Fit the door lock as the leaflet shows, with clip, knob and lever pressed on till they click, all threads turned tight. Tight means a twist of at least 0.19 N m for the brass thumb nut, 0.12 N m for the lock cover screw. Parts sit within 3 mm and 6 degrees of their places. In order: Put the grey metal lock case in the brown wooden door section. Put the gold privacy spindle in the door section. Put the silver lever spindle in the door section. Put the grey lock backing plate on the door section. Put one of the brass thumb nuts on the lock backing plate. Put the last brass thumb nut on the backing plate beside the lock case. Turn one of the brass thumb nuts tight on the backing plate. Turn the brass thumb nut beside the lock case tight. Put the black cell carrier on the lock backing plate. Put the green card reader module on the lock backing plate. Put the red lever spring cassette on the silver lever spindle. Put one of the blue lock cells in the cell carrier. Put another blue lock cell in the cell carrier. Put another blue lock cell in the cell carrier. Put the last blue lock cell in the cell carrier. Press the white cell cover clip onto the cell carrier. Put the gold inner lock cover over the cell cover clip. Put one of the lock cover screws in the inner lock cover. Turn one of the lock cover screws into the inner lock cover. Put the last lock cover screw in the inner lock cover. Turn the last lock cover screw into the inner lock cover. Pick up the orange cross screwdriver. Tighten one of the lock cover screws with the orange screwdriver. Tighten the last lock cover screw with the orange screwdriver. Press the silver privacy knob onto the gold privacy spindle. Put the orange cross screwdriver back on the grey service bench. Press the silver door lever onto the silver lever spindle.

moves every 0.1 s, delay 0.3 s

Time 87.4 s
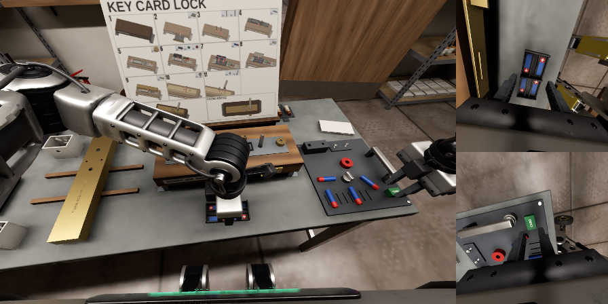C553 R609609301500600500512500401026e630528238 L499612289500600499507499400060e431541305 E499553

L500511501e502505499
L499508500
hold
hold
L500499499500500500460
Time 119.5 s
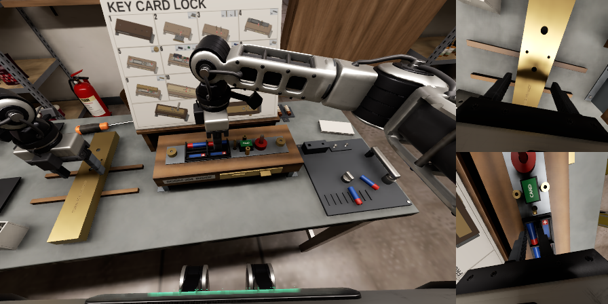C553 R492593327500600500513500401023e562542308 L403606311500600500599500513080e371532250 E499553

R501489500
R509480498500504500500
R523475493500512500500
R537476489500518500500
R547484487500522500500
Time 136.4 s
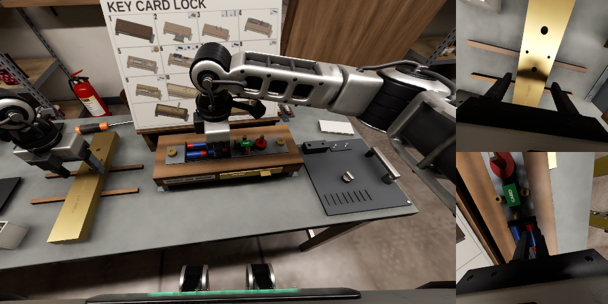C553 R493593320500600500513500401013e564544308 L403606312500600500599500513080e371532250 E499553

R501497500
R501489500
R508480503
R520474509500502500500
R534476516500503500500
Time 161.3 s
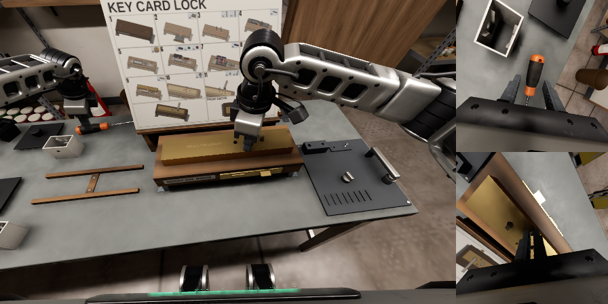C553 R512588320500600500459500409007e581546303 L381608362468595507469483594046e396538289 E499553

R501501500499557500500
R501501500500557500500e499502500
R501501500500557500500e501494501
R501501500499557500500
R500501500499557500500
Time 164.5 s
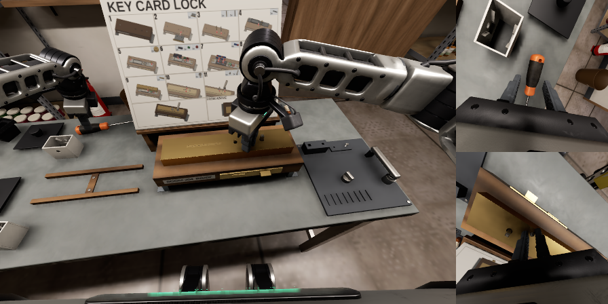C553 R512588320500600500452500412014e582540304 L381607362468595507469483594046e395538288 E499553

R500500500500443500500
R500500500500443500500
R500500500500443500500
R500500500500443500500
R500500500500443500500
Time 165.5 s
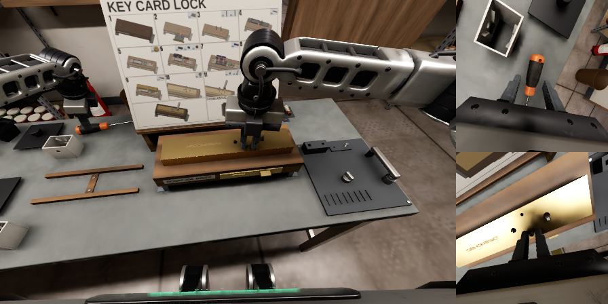C553 R512588320500600500600500502014e583537304 L381607362468595507469483594046e395538288 E499553

R500500500500467499500
R500500500500488500500
hold
R500500501500500500500
hold
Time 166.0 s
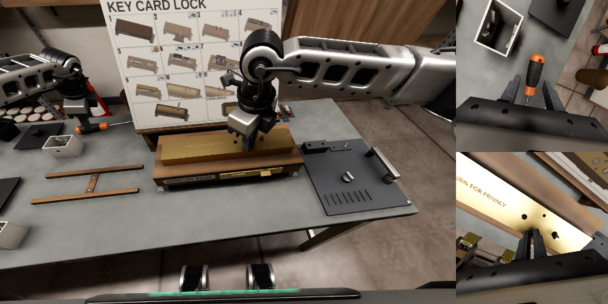C553 R512588320500600500560500580008e583536304 L381607362468595507469483594046e395538289 E499553

hold
R500500501500523500500
R500500501500547500500
R500500501500557500500
R500500501500558500500e500499500
R500500501500558500500
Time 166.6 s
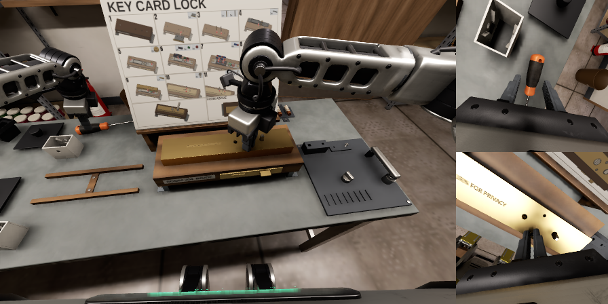C553 R512588320500600500568500574008e583536304 L381607362468595507469483594046e395538289 E499553

R500500501500558500500
R500500501500558500500
R501499501500558500500
R501499501500558500500
R501499501500557499500
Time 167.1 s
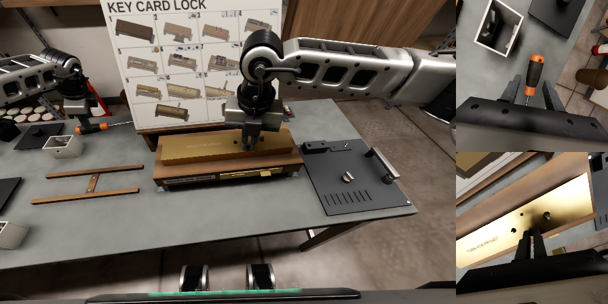C553 R512589320500600499598500479008e583537304 L381607362468595507469483594046e395538289 E499553

R501499501500557499500
R501499501500558499500
R501499500501558500500
R501499500500558500500
R501499500500558500500
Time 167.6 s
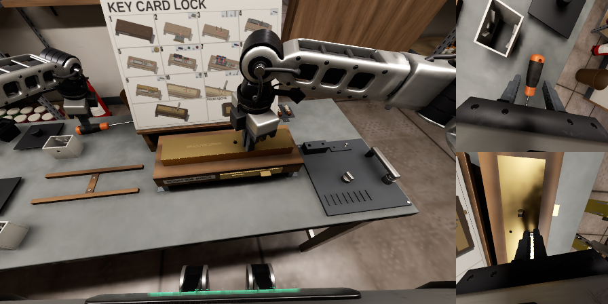C553 R512589320500600499531499405008e582539304 L381608362468595507469483594046e396538289 E499553

R501499500500558499500
R501499500500557499500
R501499500500557500500
R501499500500557500500
R501499500500557500500
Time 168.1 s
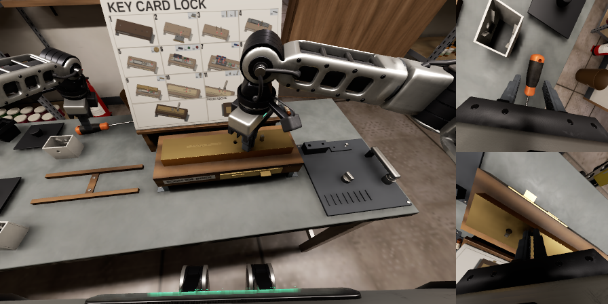C553 R512589320500600500432500426008e582541303 L381608362468595507469483594046e396538288 E499553

R501499500499557500500
R500499500499557500500
R500499500500557500500
R500499500500557500500
R500499500500557500500
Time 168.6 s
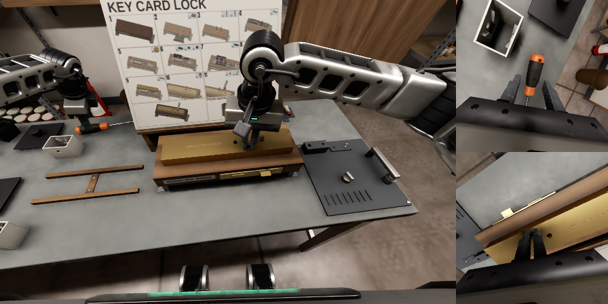C553 R512589320500600500402500522008e582544303 L381608362468595507469483594046e396538288 E499553

R500499500500553500510
R500499500500534500507
hold
hold
hold
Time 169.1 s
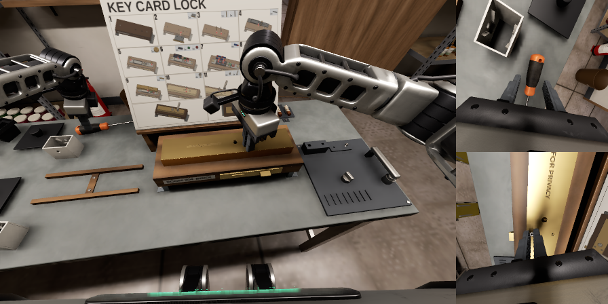C553 R512589320500600500460500592008e581547302 L381607362468595507469483594046e395538288 E499553

hold
R500500500500477500500
R500500500500454500500
R500500500500444500500
R500500500500443500500
R500500500500443500500
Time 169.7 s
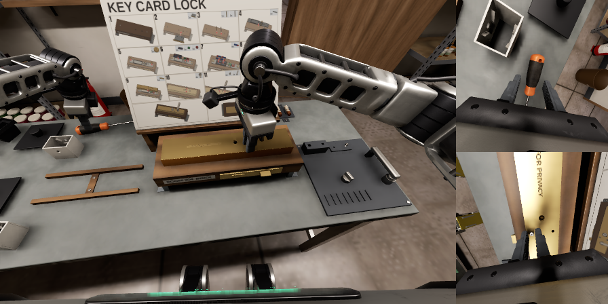C553 R512589320500600500467500594015e581547303 L381608362468595507469483594046e395538289 E499553

R500500500500443500500
R500500500500443500500
R501500500501443500500
R500500500501443500500
R500500500500443500500
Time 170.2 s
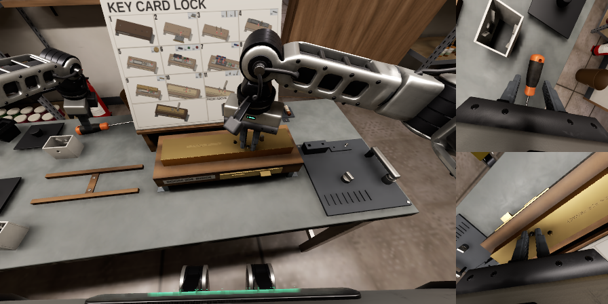C553 R512589320500600499402500519015e582544303 L381608362468595507469483594046e395538289 E499553

R500500500500444500500
R500500500500444500500
R500500500500443500500
R500500500500443500500
R500500500500443500500
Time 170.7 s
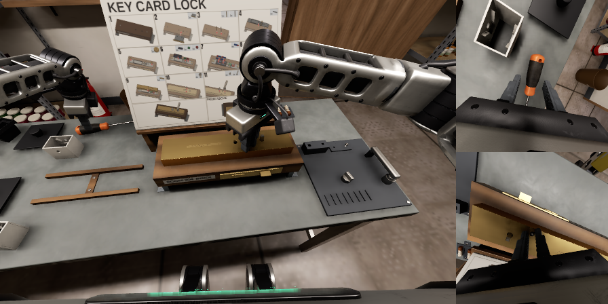C553 R512589320500600500434500425015e582541303 L381608362468595507469483594046e396538289 E499553

R500500500500443500500
R500500500500443500500
R500500500500443500500
R500500500500443500500
R500500500500443500500
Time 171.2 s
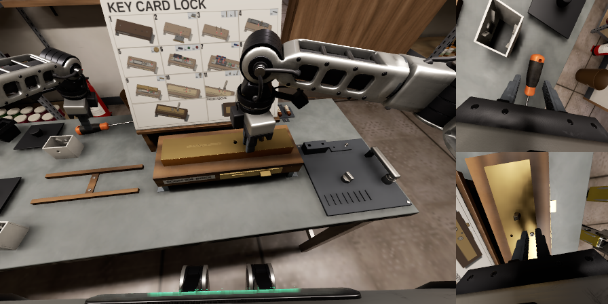C553 R512589320500600500532500405015e582539304 L381607362468595507469483594046e395538289 E499553

R500499500500443500500
R500499500500443500500
R500500500500444500500
R500501500500444500500
R500500500500443500500
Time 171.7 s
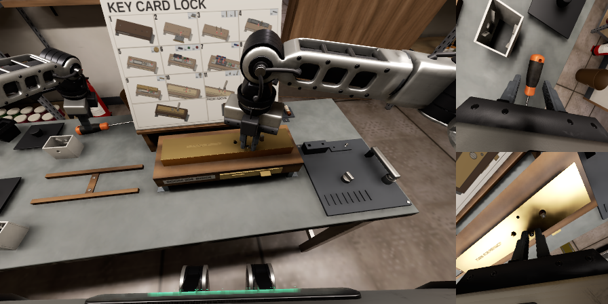C553 R512589320500600500598500481015e583537304 L381608362468595507469483594046e395538289 E499553

R500500500500447500500
R500500500500466500500
hold
hold
R500500500500500500485
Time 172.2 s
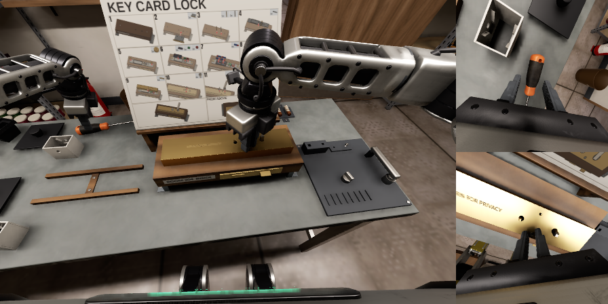C553 R512589320500600500567500574015e583536304 L381608362468595507469483594046e395538289 E499553

hold
hold
hold
hold
hold
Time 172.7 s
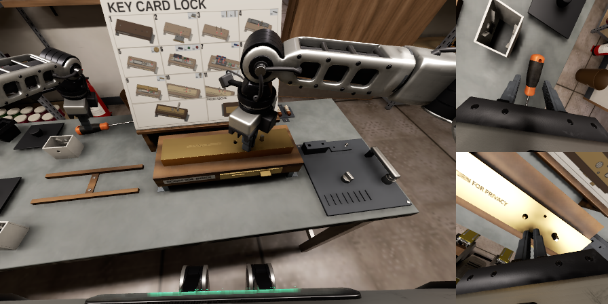C553 R512589320500600499558501581008e583536304 L381607362468595507469483594046e395538289 E499553

R500500501500523499500
R500500501500547499500
R500500501501557500500e500499500
R500500501501557500500
R500500501500557500500
R500500501500557500500
R501500501500557500500
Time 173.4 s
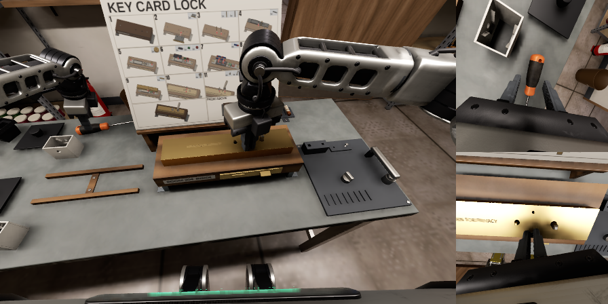C553 R512589320500600500595500530008e583536304 L381608362468595507469483594046e395538289 E499553

R501500501500558500500
R501500501500558500500
R501500501501557499500
R501500501500557499500
R501500500500558500500
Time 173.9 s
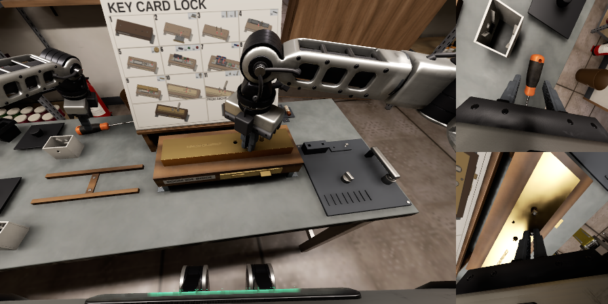C553 R512589320500600499574500432008e583538304 L381608362468595507469483594046e396538289 E499553

R501500500500558500500
R501499500500557500500
R501499500500557499500
R501499500500557499500
R501499500500557500500
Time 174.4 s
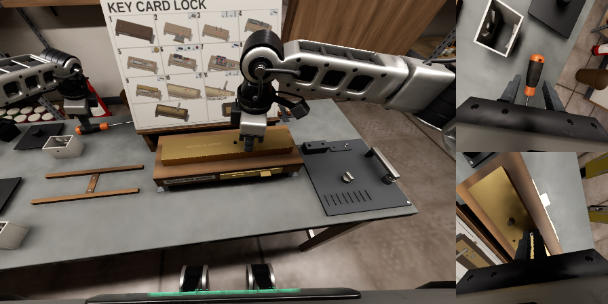C553 R512589320500600500478500402008e582540304 L381608362468595507469483594046e396538289 E499553

R501499500500557500500
R501499500500557500500
R501499500500557500500e499501500
R501499500500557500500
R501499500500557500500
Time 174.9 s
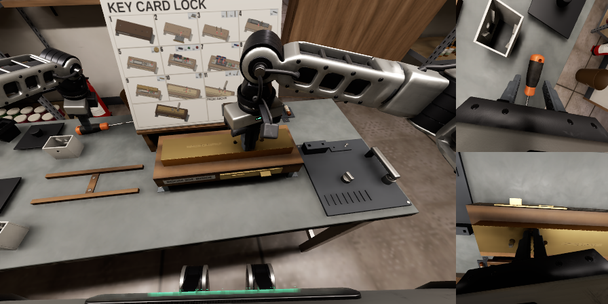C553 R512589320500600500405500470008e582542303 L381608362468595507469483594046e396538288 E499553

R500499500500557500500
R500499500500557500500
R500499500499557500500
R500499500499553500510
R500499500500534500507
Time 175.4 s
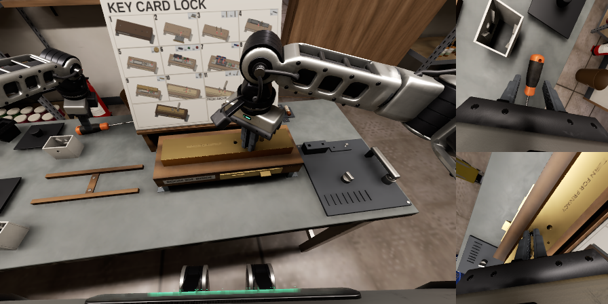C553 R512589320500600500426500568008e582544303 L381608362468595507469483594046e395538288 E499553

hold
hold
hold
hold
R500500500500477500500
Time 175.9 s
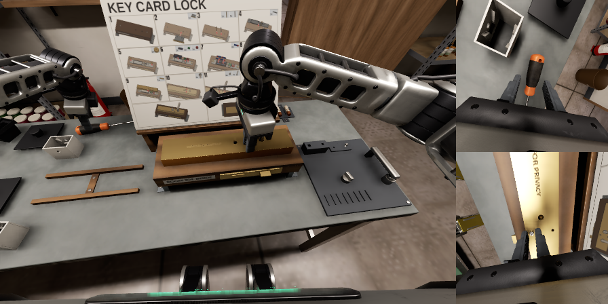C553 R512589320500600500479500598015e581547303 L381608362468595507469483594046e396538289 E499553

R500500500500454500500
R500500500500444500500
R500500500500443500500
R500500500500443500500
R501500500500443500500
R501500500500443500500
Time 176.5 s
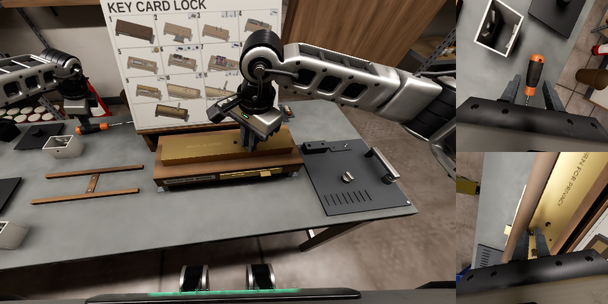C553 R512589320500600500425500566015e581545303 L381608362468595507469483594046e396538289 E499553

R500500500500443500500
R500500500500443500500
R500500500500443500500
R500500500500443500500
R500500500500443500500
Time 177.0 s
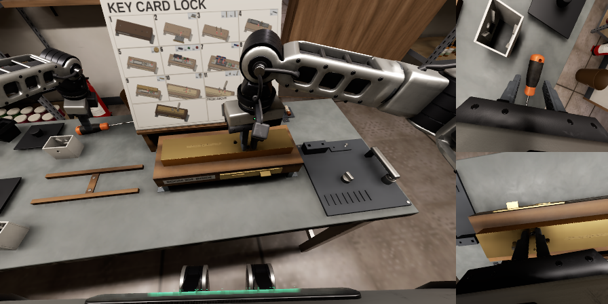C553 R512589320500600500405500467015e582542303 L381608362468595507469483594046e396538289 E499553

R500500500500444500500
R500500500500444501500
R500500500500443501500
R500500500500443500500
R500500500500443500500
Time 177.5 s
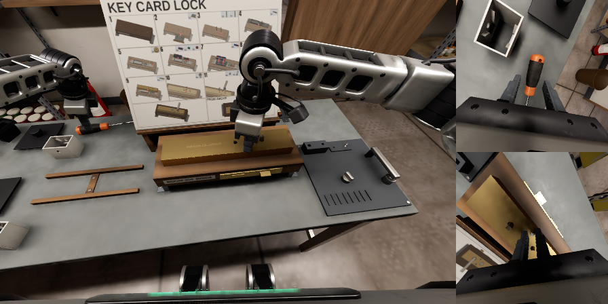C553 R512589320500600500480500402015e582540304 L381608362468595507469483594046e396538289 E499553

R499500500500443500500
R500500500500443500500
R500500500500443500500
R500500500500443500500
R500500500500443500500
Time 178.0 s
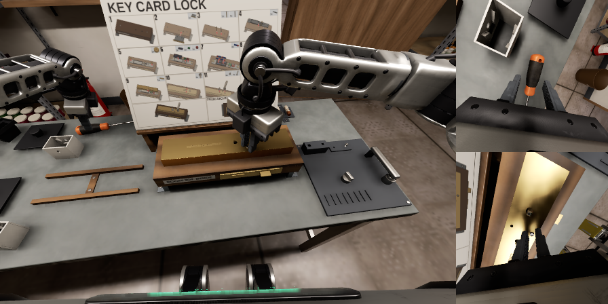C553 R512589320500600500575500434015e583538304 L381608362468595507469483594046e395538289 E499553

R500500500500443500500
R500500500500443500500
R500500500500443500500
R500500500500447500500
R500500500500467500500
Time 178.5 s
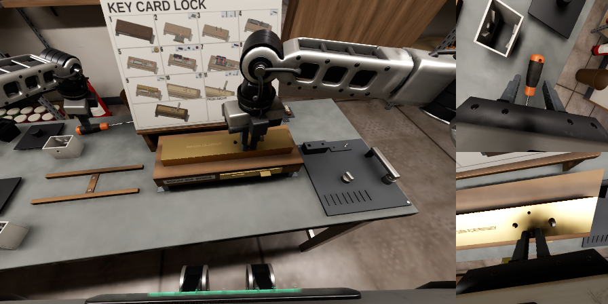C553 R512589320500600500595500533015e583536304 L381608362468595507469483594046e396538289 E499553

R500500500500488500500
hold
R500499500500500500485
hold
hold
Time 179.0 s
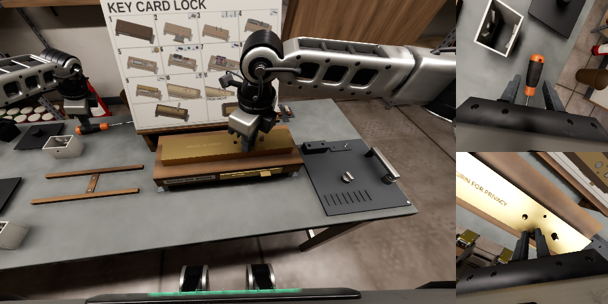C553 R512589320500600500558500581015e583536304 L381608362468595507469483594046e396538289 E499553

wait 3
R500500500500523500500
R500500500500547500500
R500500500500556500500
R500500500500557500500
R500500500500557500500e501498500
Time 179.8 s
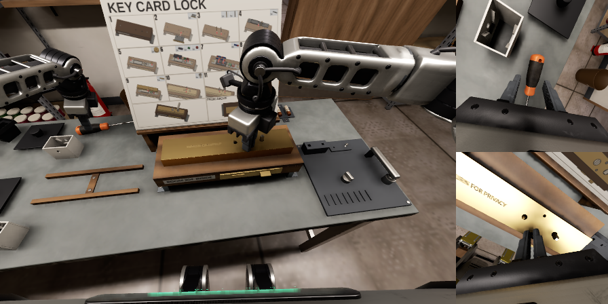C553 R512589320500600500568500573007e583536304 L381608362468595507469483594046e396538289 E499553

R500500500500557500500
R501500500500557500500
R501500500500557500500
R501500500500557500500
R501500500500557500500
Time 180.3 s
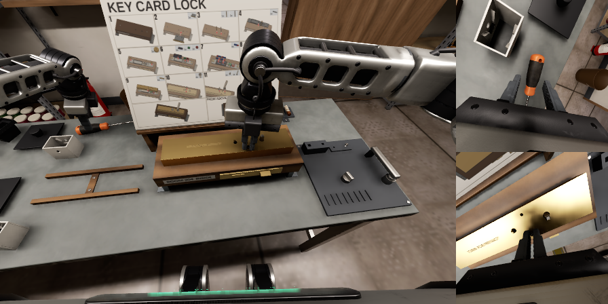C553 R512589320500600500599500489007e583536304 L381608362468595507469483594046e395538289 E499553

R501500500500557500500
R501500500500557500500
R501500500500557500500
R501499500499557500500
R501499500499557500500
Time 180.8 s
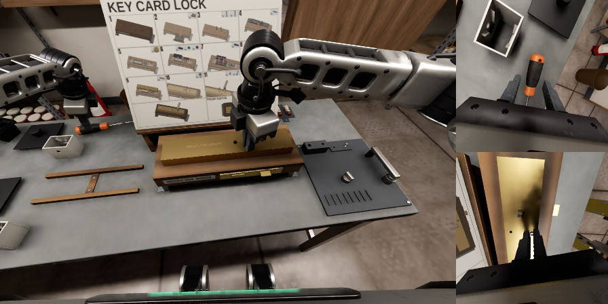C553 R512589320500600500530500405007e583538304 L381607362468595507469483594046e396538288 E499553

R501499500500557499500
R501499500500557499500
R501499500500557500500
R501499500500557500500
R501499500500557500500
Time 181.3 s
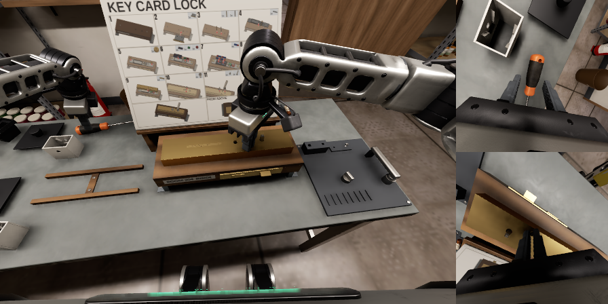C553 R512589320500600500432500426007e582540303 L381608362468595507469483594046e396538288 E499553

R501499500500557500500
R500499500500557500500
R500499500500557500500
R500499500499557500500
R500499500499557500500
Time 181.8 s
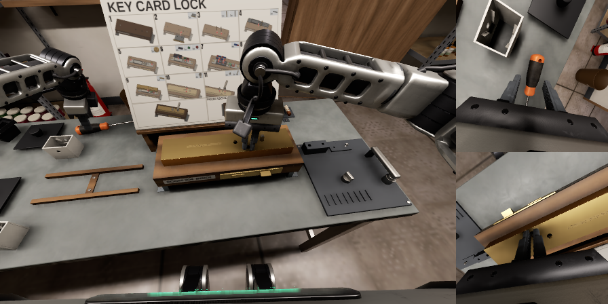C553 R512589320500600500402500522007e582543303 L381608362468595507469483594046e396538288 E499553

R500499500500553500510
R500499500500534500508
R500500500500513500500
R500501500
hold
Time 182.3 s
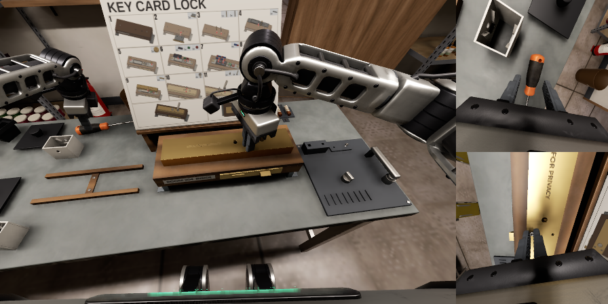C553 R512588320500600500468500595017e581546303 L381607362468595507469483594046e395538289 E499553

hold
hold
R500500500500478500500
R500500500500456500500
R500500500500447500500
R500500500500447500500
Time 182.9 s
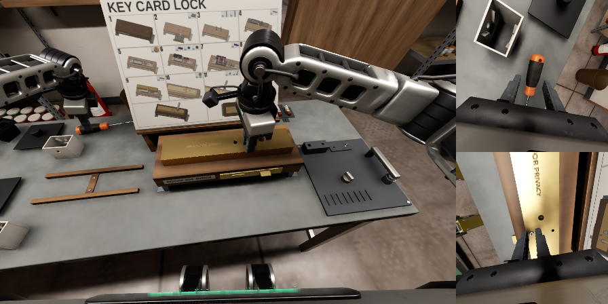C553 R512589320500600500479500598015e581547303 L381608362468595507469483594046e395538289 E499553

R500499500500447500500
R500500500500447500500
R501500500500447500500
R501500500500447500500
R500500500501447500500
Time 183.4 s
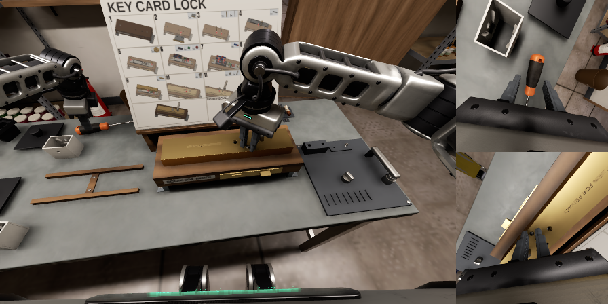C553 R512589320500600500415500553015e582544303 L381607362468595507469483594046e395538289 E499553

R499500500500446500500
R500500500500446500500
R500500500500447500500
R500500500500447500500
R500500500500447500500
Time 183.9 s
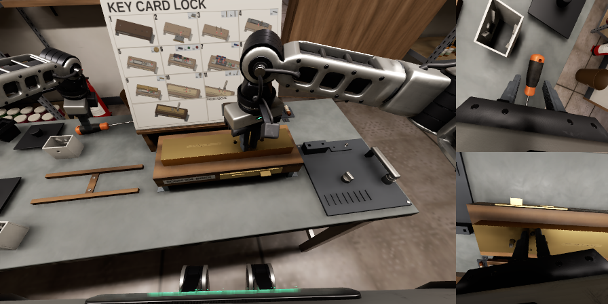C553 R512589320500600500413500450015e582541303 L381607362468595507469483594046e395538289 E499553

R500500500500447500500
R500499500500447500500
R500499500500447500500
R500500500500446500500
R500501500500446500500
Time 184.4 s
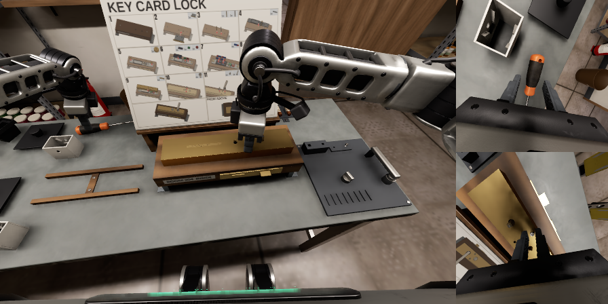C553 R512589320500600500493500400015e582539304 L381607362468595507469483594046e395538289 E499553

R500500500500447500500
R500500500500447500500
R500500500500447500500
R500500500500447500500
R500500500500450500500
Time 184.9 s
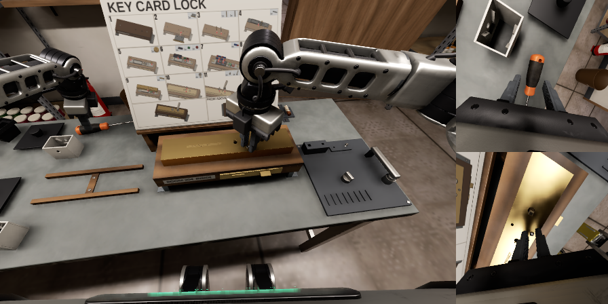C553 R512589320500600500579500439015e582538304 L381607362468595507469483594046e395538289 E499553

R500500500500468500500
hold
hold
R500500500500500500485
hold
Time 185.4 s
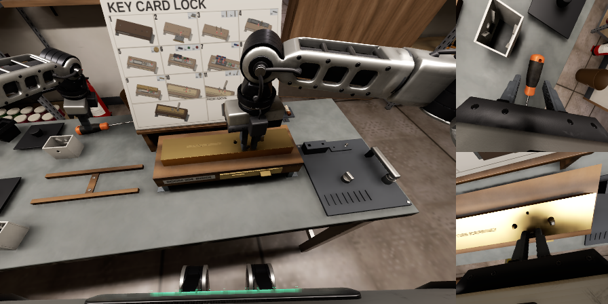C553 R512589320500600500598500520015e583536304 L381607362468595507469483594046e395538289 E499553

hold
hold
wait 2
R500500500500524500500
R500500500500547500500
R500500500500556500500
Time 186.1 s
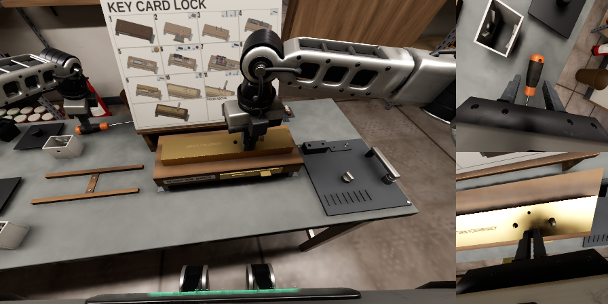C553 R512589320500600500598500521007e583536304 L381607362468595507469483594046e396538289 E499553

R501500500500556500500e500499500
R501500500500557500500
R500500500500557500500
R500500500500557500500
R500500500500557500500
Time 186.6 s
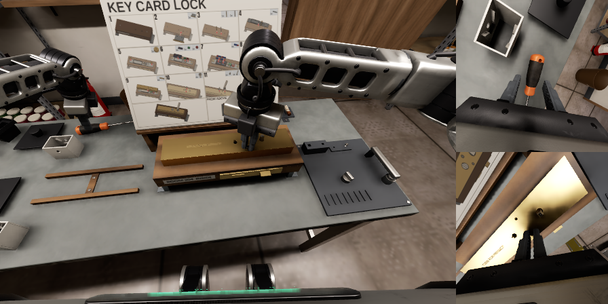C553 R512589320500600500586500449007e582537304 L381607362468595507469483594046e395538289 E499553

R500500500500557500500
R500500500500557500500
R500500500500557500500
R500500500500557500500
R500500500500557501500
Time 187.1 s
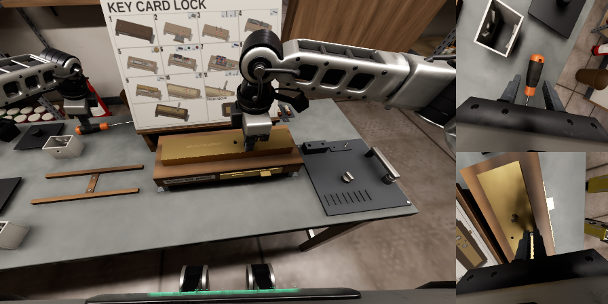C553 R512589320500600500499500400007e582539304 L381608362468595507469483594046e396538289 E499553

R500500500500557500500
R500500500500557500500
R500499500500557500500
R500499500500557500500
R500499500500557500500
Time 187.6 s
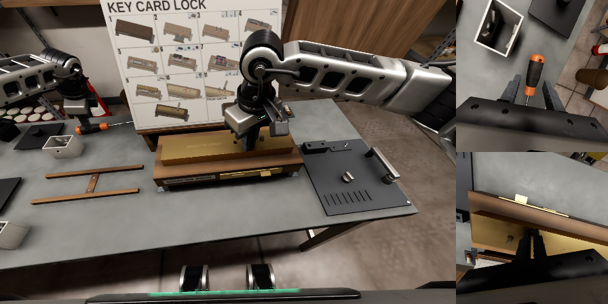C553 R512589320500600500418500442007e582541303 L381608362468595507469483594046e395538289 E499553

R500499500500557500500
R501499500500553500500
R501499500500534500500
R500500500500513500500
hold
